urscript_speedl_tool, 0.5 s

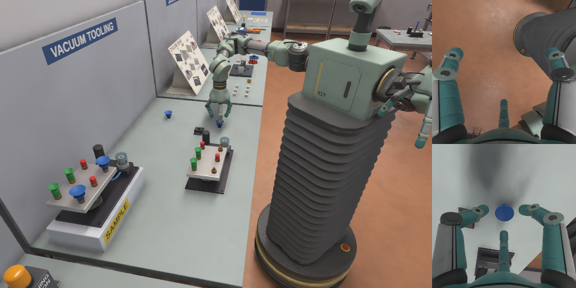R 20 644 1140, 0 100 0, 91 -1 -42, 60, tips 0 -38 146, 33 19 146, -33 19 146. L 497 354 590, 0 100 0, -60 0 80, 142, tips 0 82 147, 71 -41 147, -71 -41 147. Base. Camera 700, 0 57 82, 100 -1 0

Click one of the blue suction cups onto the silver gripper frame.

speedl(in_tool([-0.001, 0.003, 0.057, 0.00, 0.00, 0.00]), a=5) # right
rq_move(166) # right
set_thumb([0.000, 0.010, -0.001]) # right
set_index([-0.013, -0.006, -0.002]) # right
set_middle([0.013, -0.007, -0.002]) # right
speedl(in_tool([0.000, 0.000, 0.000, 0.00, 0.00, 0.00]), a=5) # left
rq_move(0) # left
set_thumb([0.000, 0.000, 0.000]) # left
set_index([0.000, 0.000, 0.000]) # left
set_middle([0.000, 0.000, 0.000]) # left
set_base([0.000, 0.000, 0.000])
